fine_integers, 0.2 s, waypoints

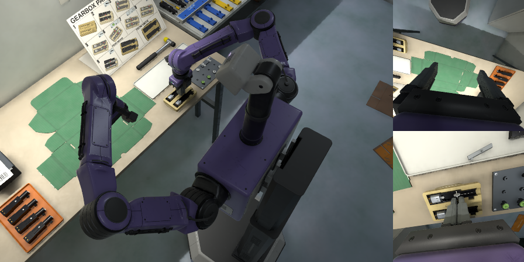R 478 -214 33, 5 -1 -100, -11 -99 0, 6. L 427 189 309, 0 0 -100, 0 100 0, 94. Base. Camera -108 499 1260, 29 -41 -86, -82 -57 0
47788,-21360,3296,31319,-1739,784,561,42733,18934,30941,-11,31415,-3,9400,0,0,0

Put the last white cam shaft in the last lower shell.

47799,-21361,4031,31316,-1747,797,781,42734,18935,30938,-11,31415,-2,9400,-1,3,-5
